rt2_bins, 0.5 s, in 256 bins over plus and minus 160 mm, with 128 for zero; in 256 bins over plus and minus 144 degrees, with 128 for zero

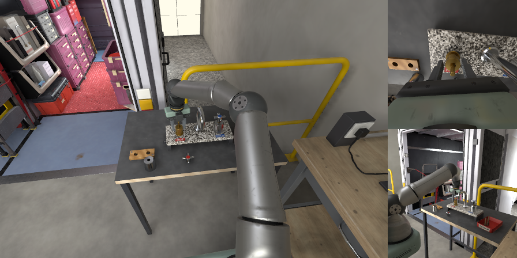R 682 115 104, 1 0 -100, 16 -99 0, 44. Base. Head -8 44. Camera 13 138 736, 71 -10 -70, -15 -99 0

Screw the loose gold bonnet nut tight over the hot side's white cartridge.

0 128 128 128 128 128 142 255 128 128 128 128 128
